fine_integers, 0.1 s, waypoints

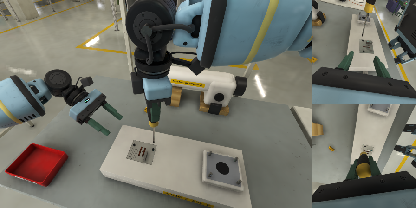R 414 40 251, 1 1 -100, -95 -31 -1, 29. L 447 182 137, -28 -80 -53, -95 32 1, 60. Base. Head 6 45. Camera 163 8 526, 71 7 -70, 10 -99 0
41400,3965,25093,-25297,18398,-23,2901,44699,18182,13740,12909,-17981,7118,5979,0,0,0,1004,7785

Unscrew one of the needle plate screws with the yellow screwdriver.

41251,4007,24851,-25497,18210,13,31,44702,18132,13785,12934,-18025,7090,5979,30,-43,2,1007,7785
